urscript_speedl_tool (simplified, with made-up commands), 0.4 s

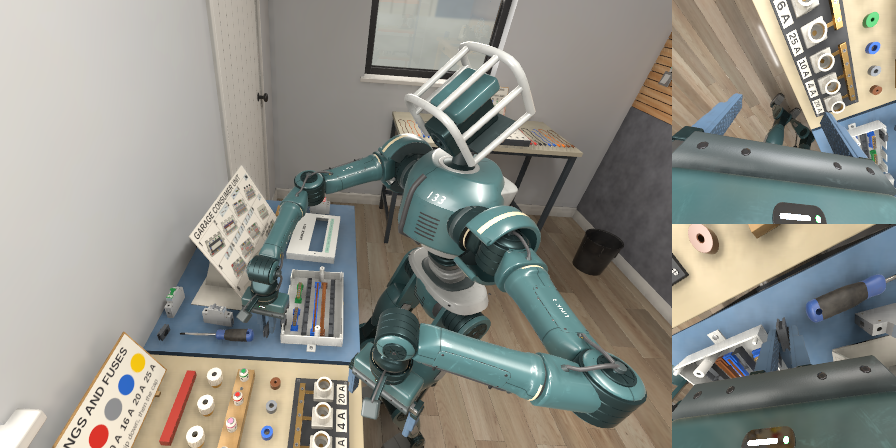R -135 795 623, 0 100 0, -98 0 21, 16. L 122 650 342, 1 100 -1, -77 1 64, 110. Base. Camera 847, 4 58 81, 100 -6 0

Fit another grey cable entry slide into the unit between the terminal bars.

right: speedl(in_tool([-0.172, -0.020, -0.068, 0.00, 0.01, -0.27]), a=5)
right: rq_move(255)
left: speedl(in_tool([0.000, 0.000, 0.000, 0.00, 0.00, 0.00]), a=5)
left: rq_move(0)
set_base([0.000, 0.000, 0.000])
